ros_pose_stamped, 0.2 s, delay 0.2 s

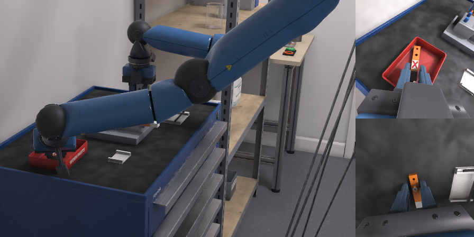R 644 -131 27, -1 1 -100, -99 -13 0, 28. L 700 292 30, 37 -67 -65, -88 -48 0, 23. Base. Camera 19 1482 639, 28 -89 -35, -95 -31 4
right_pose: {position: {x: 0.6442, y: -0.1310, z: 0.0268}, orientation: {x: -0.752, y: 0.659, z: 0.006, w: 0.003}}
right_gripper: {position: 0.0278}
left_pose: {position: {x: 0.6999, y: 0.2916, z: 0.0295}, orientation: {x: 0.781, y: -0.461, z: 0.362, w: 0.214}}
left_gripper: {position: 0.0231}
base: {forward: 0.0000, left: 0.0000, turn_left: 0.000}

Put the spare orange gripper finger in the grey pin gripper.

right_pose: {position: {x: 0.6435, y: -0.1305, z: 0.0143}, orientation: {x: -0.752, y: 0.659, z: 0.002, w: 0.003}}
left_pose: {position: {x: 0.6995, y: 0.2916, z: 0.0657}, orientation: {x: 0.782, y: -0.461, z: 0.361, w: 0.214}}
base: {forward: 0.0001, left: 0.0000, turn_left: 0.000}
